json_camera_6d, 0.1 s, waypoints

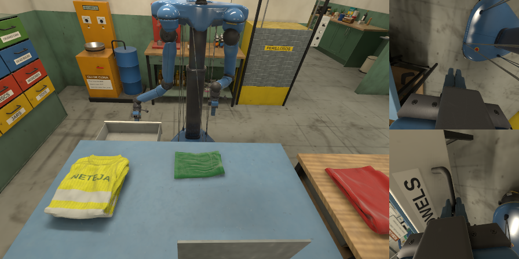R -494 -26 1553, 1 100 -8, -6 8 100, 12. L 145 -125 1441, -4 82 57, -5 -57 82, 6. Base. Camera 1690, 5 -76 -65
{"right": {"position": [-0.494, -0.026, 1.553], "rotation": [-0.998, 0.005, -0.057, -0.056, 0.082, 0.995], "gripper": 0.012}, "left": {"position": [0.145, -0.125, 1.441], "rotation": [-0.998, -0.006, -0.060, -0.046, -0.568, 0.822], "gripper": 0.006}, "base": [0.000, 0.000, 0.000]}

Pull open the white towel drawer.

{"right": {"position": [-0.496, -0.036, 1.568], "rotation": [-0.998, -0.007, -0.068, -0.068, 0.081, 0.994], "gripper": 0.000}, "left": {"position": [0.144, -0.125, 1.441], "rotation": [-0.998, -0.006, -0.060, -0.046, -0.567, 0.822], "gripper": 0.008}, "base": [0.000, 0.000, 0.001]}
